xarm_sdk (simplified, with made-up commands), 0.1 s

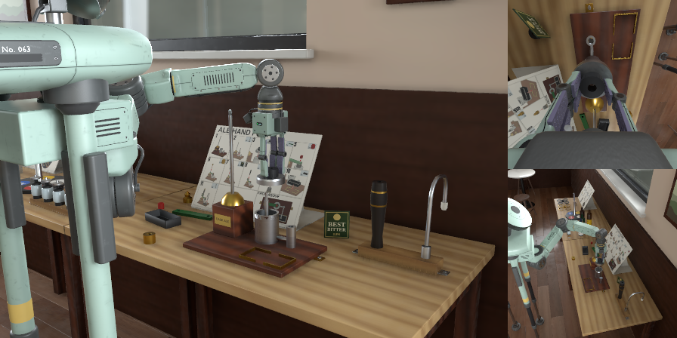R 718 -28 219, 0 0 -100, -100 6 0, 38. Base. Camera -337 -817 522, 76 61 -23, 62 -78 -2
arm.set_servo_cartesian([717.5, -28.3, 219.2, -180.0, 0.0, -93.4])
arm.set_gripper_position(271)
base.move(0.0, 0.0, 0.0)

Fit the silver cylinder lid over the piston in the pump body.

arm.set_servo_cartesian([720.1, -14.9, 212.2, -180.0, 0.0, -90.9])
arm.set_gripper_position(202)
